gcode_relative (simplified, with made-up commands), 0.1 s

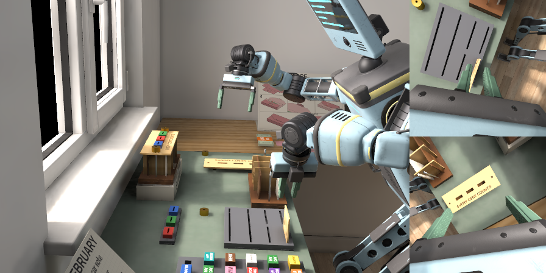R 537 -309 223, 12 34 -93, 95 -32 0, 110. L 400 302 132, 5 -37 -93, -99 -12 0, 24. Base. Camera 572 1526 634, 4 -96 -28, -100 -5 2

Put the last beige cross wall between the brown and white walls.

T2 G91 G1 X-0.5 Y7.0 Z-6.1 A-0.2 B0.0 C-1.9 S23.7
